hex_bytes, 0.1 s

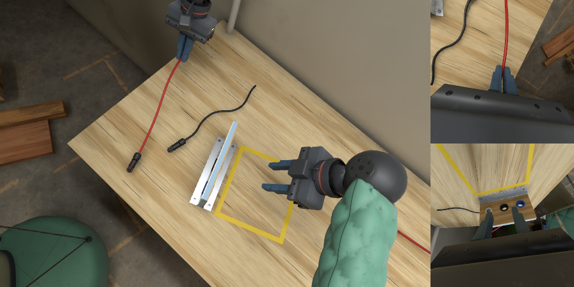R 199 566 137, -49 85 19, -37 0 -93, 40. L -5 614 469, -18 93 -31, -87 0 49, 5. Camera 717, 12 93 34, 99 -13 0

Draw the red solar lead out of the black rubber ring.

8018017FF800800800A2F7877F489A7EE7A87F5FF9
